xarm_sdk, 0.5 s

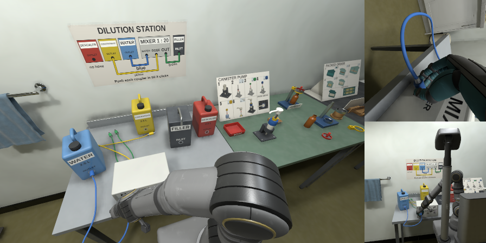R 272 285 50, 49 -20 -85, 1 98 -22, 11, tips 13 26 104, 21 50 106, 5 51 105. Base. Camera 19 136 659, 73 -21 -65, -27 -96 0
arm.set_servo_cartesian([272.5, 284.5, 50.1, -165.4, 28.4, -173.3])
arm.set_gripper_position(121)
arm.move_thumb(12.8, 26.5, 104.4)
arm.move_index(20.8, 50.2, 105.6)
arm.move_middle(5.0, 50.9, 105.3)
base.move(0.0, 0.0, 0.0)

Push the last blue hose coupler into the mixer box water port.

arm.set_servo_cartesian([271.8, 284.0, 49.5, -167.4, 28.0, -174.2])
arm.set_gripper_position(1)
arm.move_thumb(12.0, 46.1, 97.4)
arm.move_index(18.0, 39.4, 101.6)
arm.move_middle(4.8, 40.9, 101.1)
base.move(0.1, -0.1, 0.0)
